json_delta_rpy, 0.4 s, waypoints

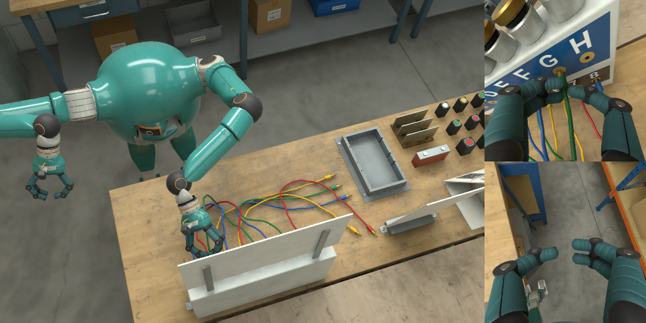R 396 -369 1099, 49 -30 -82, -27 -95 18, 18, tips 0 -18 129, 12 17 131, -12 17 130. L 709 37 1065, 80 12 -59, -23 -84 -49, 5, tips 0 12 130, 12 -10 130, -12 -9 130. Base. Camera 1156 -19 2390, -47 16 -87, 31 95 0

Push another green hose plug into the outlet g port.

{"right": {"position": {"x": 0.4, "y": -0.1, "z": -0.1}, "grip": 0.15, "thumb": {"thumb_x": 0.0, "thumb_y": -0.1, "thumb_z": 0.3}, "index": {"index_x": 0.0, "index_y": -0.1, "index_z": -0.4}, "middle": {"middle_x": 0.0, "middle_y": -0.2, "middle_z": -0.1}}, "left": {"position": {"x": 13.1, "y": 1.7, "z": 1.2}, "thumb": {"thumb_x": 0.0, "thumb_y": -0.6, "thumb_z": 0.0}, "index": {"index_x": 0.0, "index_y": -0.5, "index_z": 0.3}, "middle": {"middle_x": 0.0, "middle_y": -2.1, "middle_z": 1.5}}}
